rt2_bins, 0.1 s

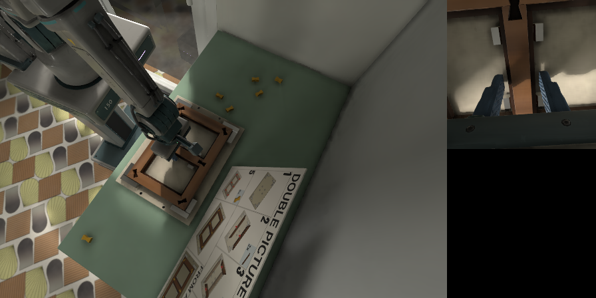R 422 -104 873, 0 0 -100, -10 -99 0, 43. Base. Camera 639 -255 1522, -14 30 -94, 92 40 -1

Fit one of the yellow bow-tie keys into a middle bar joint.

0 131 136 134 128 128 139 162 128 128 128
